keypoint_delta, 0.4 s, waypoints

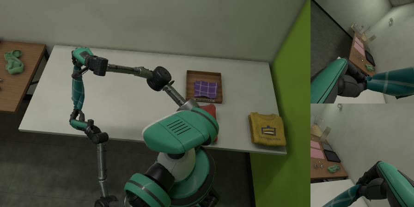R -342 932 868, -38 87 32, -54 -49 68, 0, tips 14 42 125, 22 51 126, 1 52 126, -13 47 122, -28 48 109. L -377 1178 773, -19 9 98, 98 -8 20, 0, tips 14 -40 125, 21 -51 126, 4 -45 125, -12 -47 122, -27 -85 110. Base. Camera 2262, 2 82 57, 100 -2 0

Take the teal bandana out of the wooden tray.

R557525573479500450474502447t507540476i496475487m504488493r500500500 L469404496545592473545586481t506459476i498524488m501510493r500499500 B500500500
